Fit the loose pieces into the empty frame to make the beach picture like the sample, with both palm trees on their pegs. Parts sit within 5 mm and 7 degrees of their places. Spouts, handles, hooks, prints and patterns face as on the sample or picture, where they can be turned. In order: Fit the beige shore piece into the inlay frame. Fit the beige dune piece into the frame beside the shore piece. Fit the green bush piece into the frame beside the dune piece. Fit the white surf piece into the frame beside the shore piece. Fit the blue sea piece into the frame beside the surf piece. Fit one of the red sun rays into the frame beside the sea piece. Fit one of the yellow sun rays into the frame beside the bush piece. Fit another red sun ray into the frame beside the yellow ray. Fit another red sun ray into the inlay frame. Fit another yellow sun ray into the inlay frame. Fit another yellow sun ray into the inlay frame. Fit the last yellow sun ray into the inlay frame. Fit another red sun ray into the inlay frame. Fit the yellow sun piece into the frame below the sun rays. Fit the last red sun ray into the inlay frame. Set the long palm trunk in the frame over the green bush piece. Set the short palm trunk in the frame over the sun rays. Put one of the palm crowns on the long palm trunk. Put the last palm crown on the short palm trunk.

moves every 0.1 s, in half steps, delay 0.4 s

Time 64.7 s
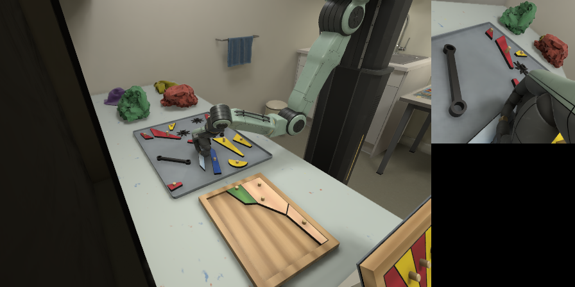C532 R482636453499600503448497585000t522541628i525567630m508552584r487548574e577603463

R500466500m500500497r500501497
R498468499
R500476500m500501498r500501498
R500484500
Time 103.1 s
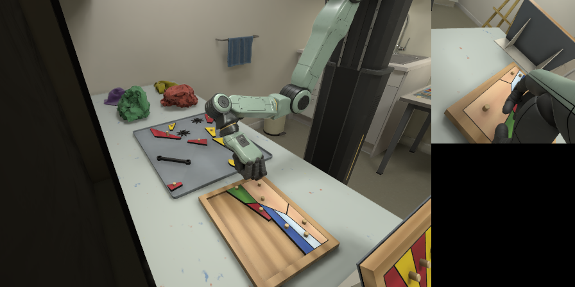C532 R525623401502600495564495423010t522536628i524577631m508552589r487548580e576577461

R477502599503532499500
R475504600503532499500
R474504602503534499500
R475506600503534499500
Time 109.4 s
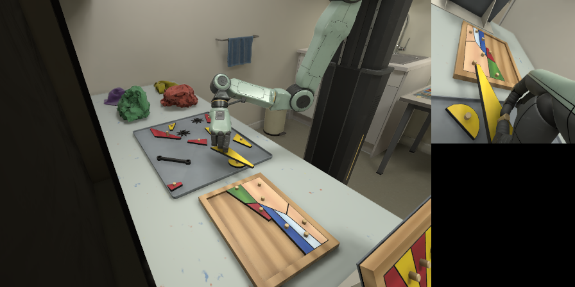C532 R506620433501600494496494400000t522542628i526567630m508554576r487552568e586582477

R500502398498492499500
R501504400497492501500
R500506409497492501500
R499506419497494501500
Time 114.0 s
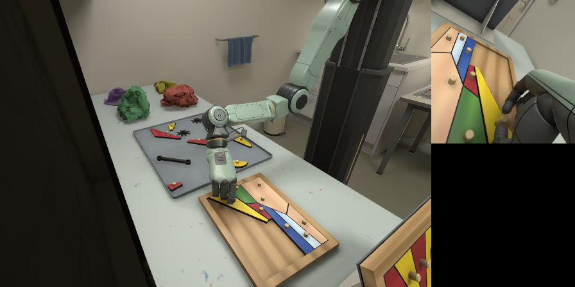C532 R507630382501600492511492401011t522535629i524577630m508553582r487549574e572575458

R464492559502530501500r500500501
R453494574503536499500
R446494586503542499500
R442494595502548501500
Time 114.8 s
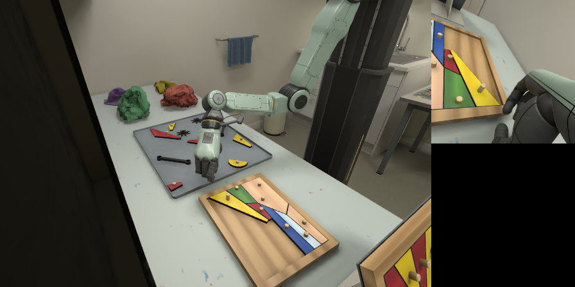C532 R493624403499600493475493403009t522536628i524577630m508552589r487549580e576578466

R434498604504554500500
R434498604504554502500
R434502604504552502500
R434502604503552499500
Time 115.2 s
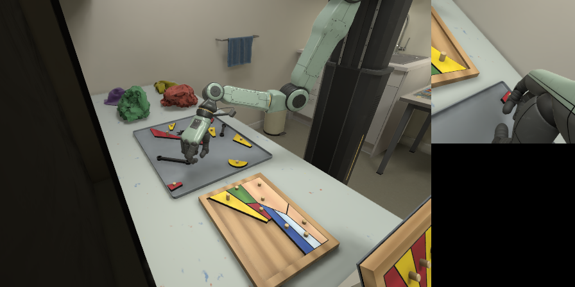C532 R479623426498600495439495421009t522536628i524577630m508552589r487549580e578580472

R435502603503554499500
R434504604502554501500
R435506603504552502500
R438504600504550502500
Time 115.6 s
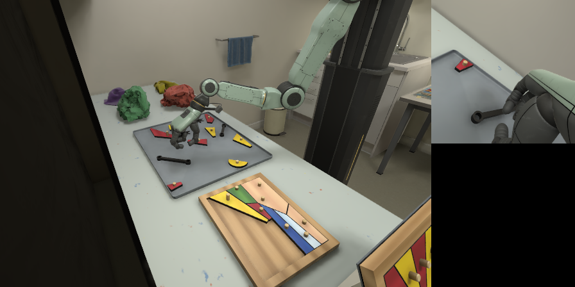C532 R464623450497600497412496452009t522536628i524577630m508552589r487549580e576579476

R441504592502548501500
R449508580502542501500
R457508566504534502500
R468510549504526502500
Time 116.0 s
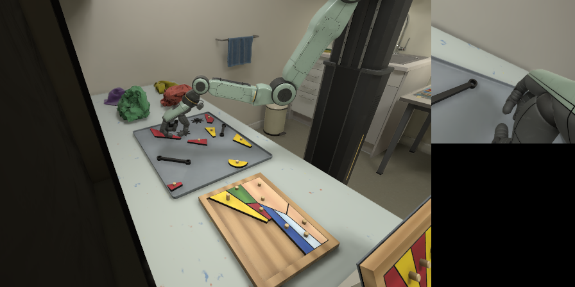C532 R450624473497600499400497491009t522536628i524577630m508552589r487549580e568576480

R476510536502520501500
R484510522502512501500
R491508511501506503500
hold
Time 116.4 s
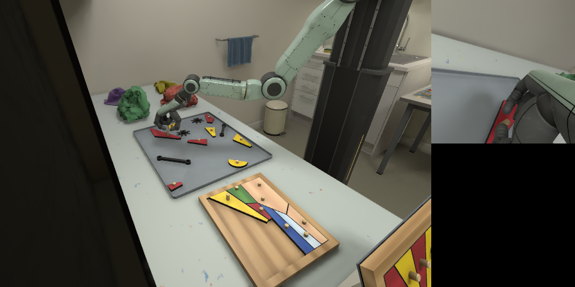C532 R440626490497600500402497520009t522536628i524577630m508552589r487549580e558571483

hold
R501500498
hold
R500502500
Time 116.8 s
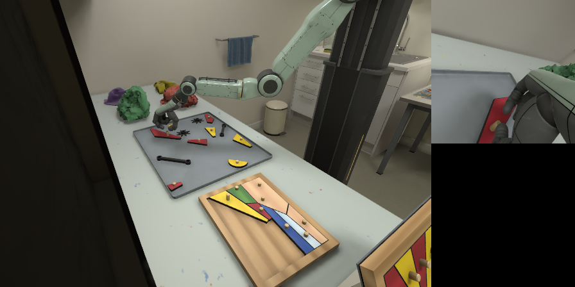C532 R437628495497600500404497529009t522536628i524577630m508552589r487549580e555568484

R500508500
R500516500
R500520500
R500522500
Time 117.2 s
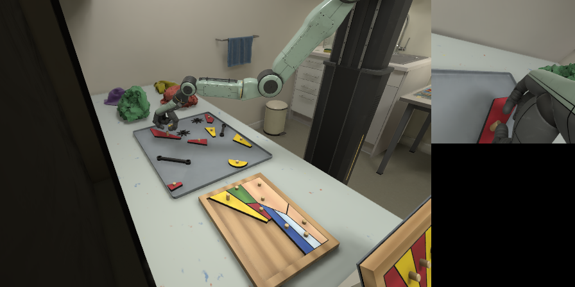C532 R437628495496600501404496528009t522536628i524577630m508552589r487549580e555568484

R500520500
R501514498
R501508498
R500506500
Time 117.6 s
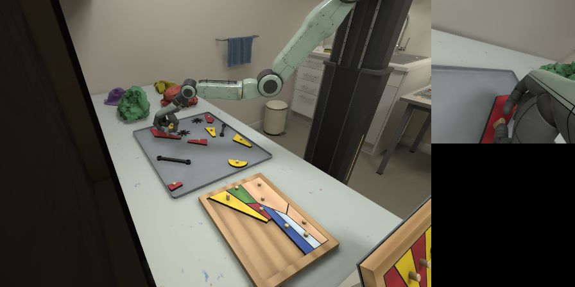C532 R437632495496600501404496528009t522536628i524577630m508552589r487549580e554568484

hold
hold
hold
Rt500502500i500497500
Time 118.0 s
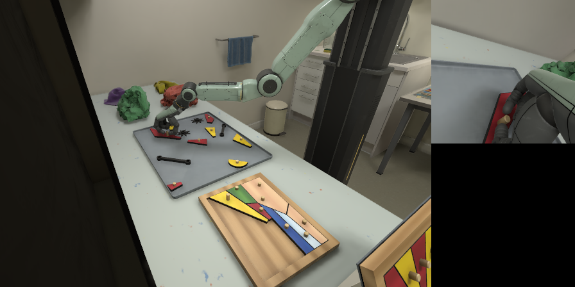C532 R437634495496600501404496528009t522536628i524577630m508552589r487549580e554568484

Rt500504500i500495500
Rt500504500
Rt500503500i501495500
Ri501495500
Rt500501500i501495500
Rt500503500i499500500
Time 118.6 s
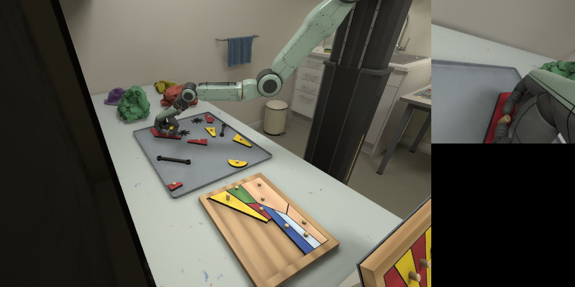C532 R436635495496600501404496528007t522538628i524574630m508552589r487549580e554568484

Rt500501499i500498499r500500499
Rt501505497i501495497m500500497r500500497
Rt501507496i502492495m500500496r500500496
R500498500
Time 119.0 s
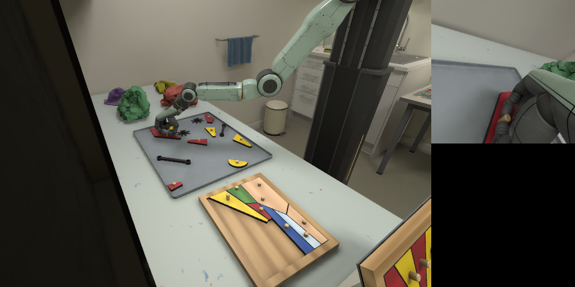C532 R436635495496600501404496528001t522540629i525568631m508552589r487549580e554568484

R500494500t500508497i501492496m500500496r500500497
R502488501i501492497m500500496r500500497
R503480499t501508497m500500496r500500497
R500474500m500500496r500501497
R498468499m500500496r500501497
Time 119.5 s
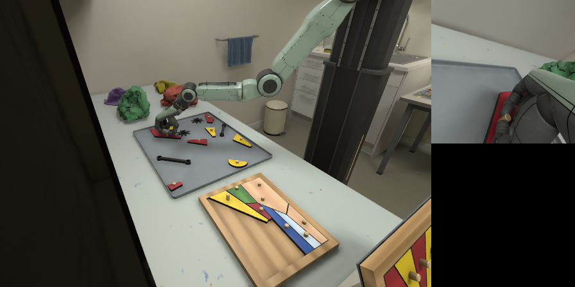C532 R436635495496600501404496528000t523542628i525568630m508552586r487549576e554568484

R500466500
R500470500m500501497r500501497
R500478500
R500484500
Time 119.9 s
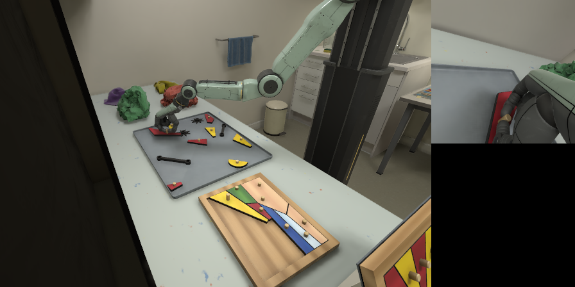C532 R437631495496600501404496528000t522542628i525567631m508552581r487549572e555568484

R500490500501500498500m500501499r499501498
hold
hold
hold
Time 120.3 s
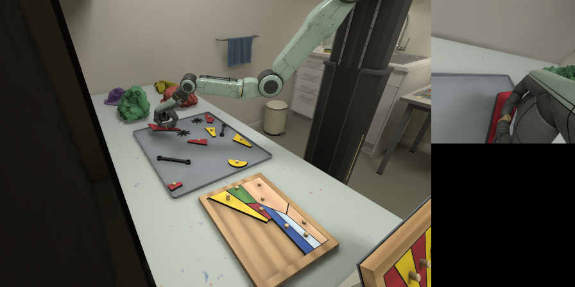C532 R437624495496600501404496528000t522542628i525567631m508553577r487550569e555568484

hold
R509498484
R521496466
R533496447501500503500
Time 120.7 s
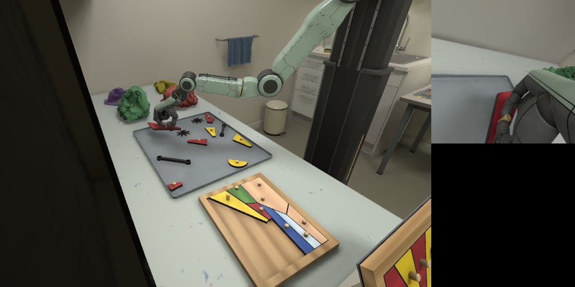C532 R437623495497600501404497528000t522542628i525567631m508554576r486551567e555568484

R542496431
R549494421
R553494416500502500500
R554496414
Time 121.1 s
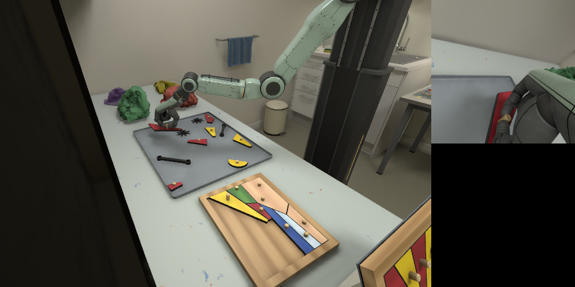C532 R440622490497600501404496528000t522542628i525567631m508554576r486551567e557570482

R554496414500502500500
R555496412
R555496412500500500500
R552498413501500503500
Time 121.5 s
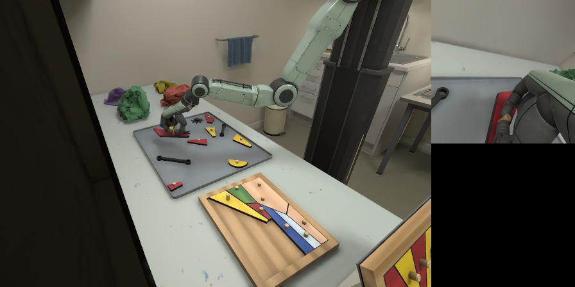C532 R451621472495600502405495529000t522542628i525567631m508554576r486551567e568575476

R552498413
R554498414500502500500
R554498414
R554500414
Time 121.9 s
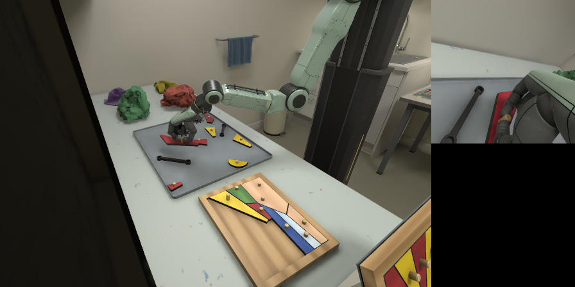C532 R463620452494600502405493530000t522542628i525567631m508554576r486551567e577579470

R552500413500500500500
R552500413
R554500414500502500500
R552500413
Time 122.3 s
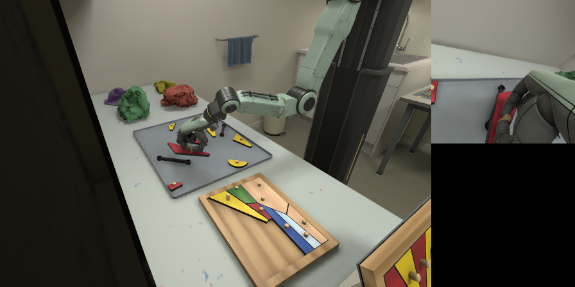C532 R475620433492600503405492531000t522542628i525567631m508554576r486551567e584581466

R553502412
R554502414500500500500
R554502414
R552502413498502499500
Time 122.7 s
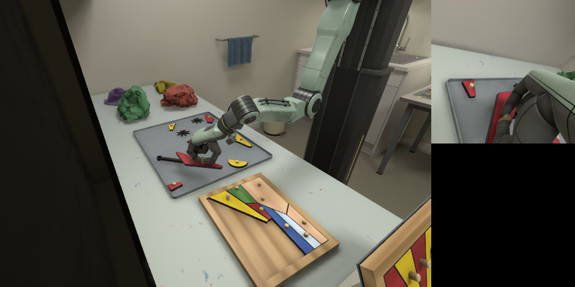C532 R487620414491600503406491532000t522542628i525567631m508554576r486551567e587581461

R552504413
R552504413
R553504416
R550502423
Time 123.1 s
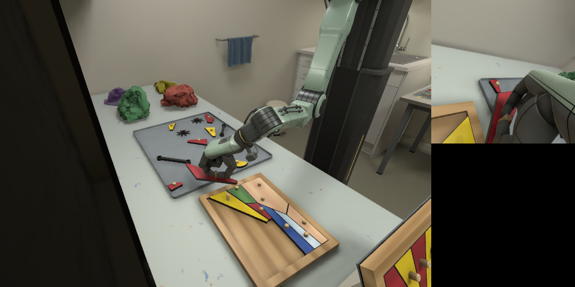C532 R499620394491599504406490533000t522542628i525567631m508554576r486551567e589579453

R544502432499502497500
R532506444
R524508460
R515512476500500500500
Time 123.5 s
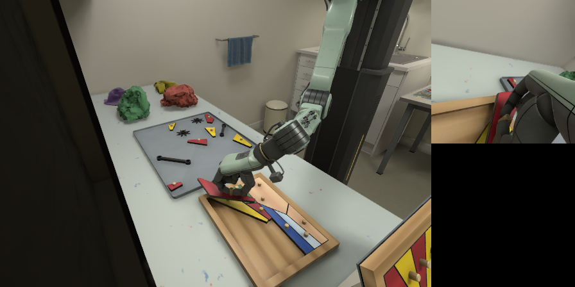C532 R511621375491600504406490534000t522542628i525567631m508554576r486551567e589576442

R508516486t502507497i501492495
R504518495
R502516501
R499512502
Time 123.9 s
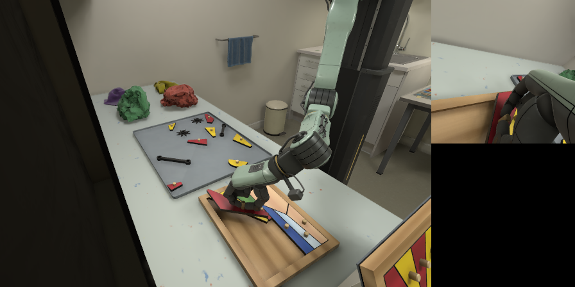C532 R518623364492600504407491535000t522542628i525567631m508554576r486551567e589572434

R500506500
R500502500
hold
hold
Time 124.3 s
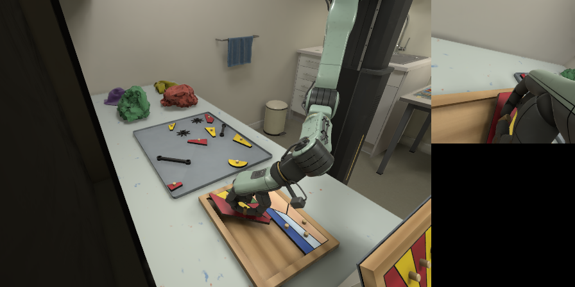C532 R519627363492600504407491535000t523542628i525567630m508554576r486551567e590571432

R499502502500498500500
R498506504501494498500
R498508504503494497500
R500508500
R501508498
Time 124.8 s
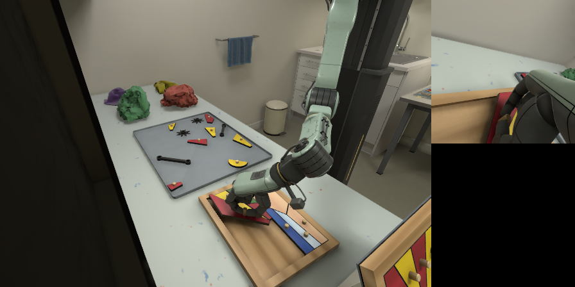C532 R518628363492600504407491534000t523542628i525567630m508554576r486551567e590571432

R500510500
R499510502
R499508502
R499508502
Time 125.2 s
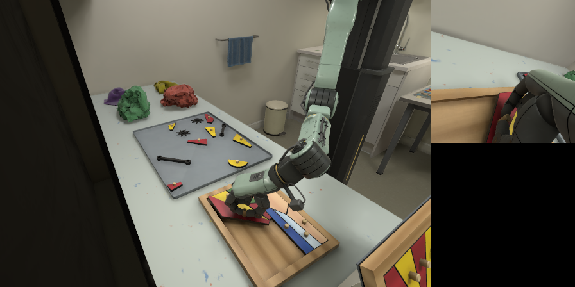C532 R518629363493600505405492531000t523542628i525567630m508554576r486551567e589571433

R496506505
R492502508
R493502506
R497502503
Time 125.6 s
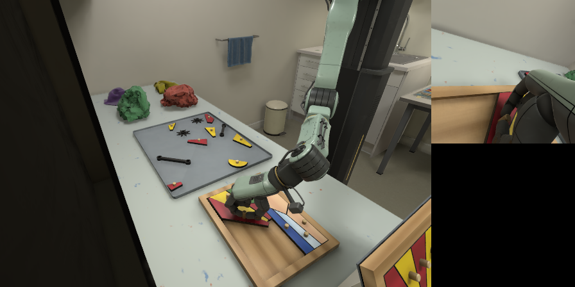C532 R518632364493600505405492531000t523542628i525567630m508554576r486551567e589571433

R499502502
hold
hold
R500498500t501505498i501494497
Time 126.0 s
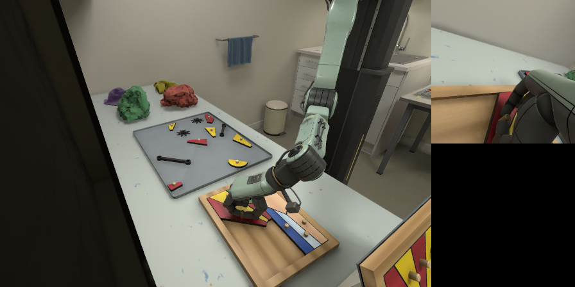C532 R517633365493600505405492531000t523542628i525567630m508554576r486551567e589572434

R500496500t500501499i500498499
Rt500499500i500501500
hold
Rt500499500i500501500
Ri500501500
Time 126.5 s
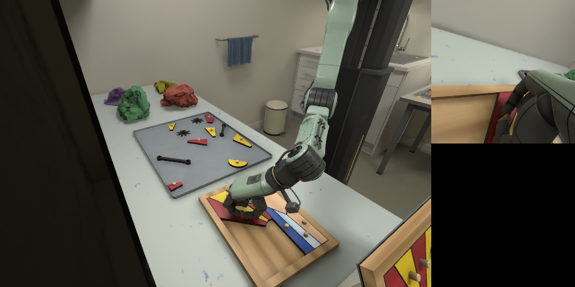C532 R517633365493600505405492531000t523542628i525567630m508554576r486551567e589572434

R500498500t500496500i499503500
R500492500t500493502i499508499m500499504r500498504
R500484500t500495501i499507500m500498508r501497507
R500478500t500499500m500498509r501498509
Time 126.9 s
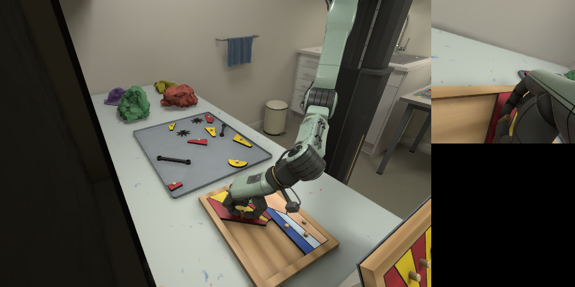C532 R517632365493600505405492531003t522540628i524569631m508554576r486551567e589572434

R500474504500498500500t500502499m499500508r501499507
R497478518500494500500m499500506r500500505
R493484538500490500500r500500503
R490488563498486499500m500500502r500500502
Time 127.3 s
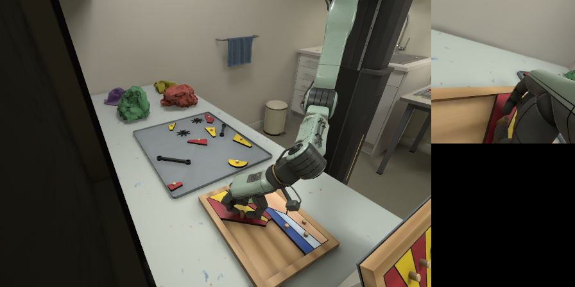C532 R517630365493600505405492531011t522534629i524575630m508553580r486549571e589572434

R487492581498482499500
R483494595500478500500r500500501
R484496600500476500500
R483498601501476498500
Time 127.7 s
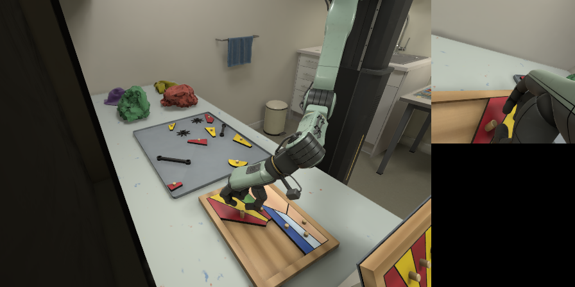C532 R516626369493600504404492527010t522536628i523577631m508552589r487548578e590575439

R483498601501478498500
R483496601498476499500
R483496601500476500500
R483498601500476500500
